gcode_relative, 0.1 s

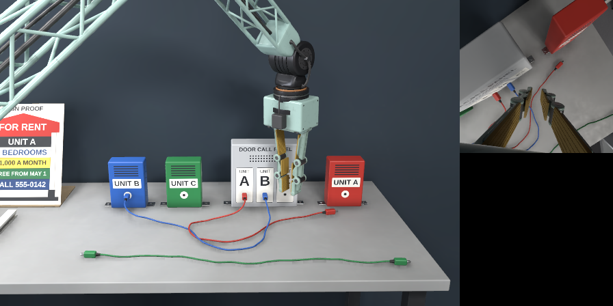R 934 -190 100, 4 0 -100, -14 -99 0, 26. Base. Camera -195 -757 584, 79 53 -30, 56 -83 0

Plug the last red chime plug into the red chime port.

G91 G1 X6.8 Y-8.5 Z-1.5 A0.0 B0.0 C-3.7 S25.8
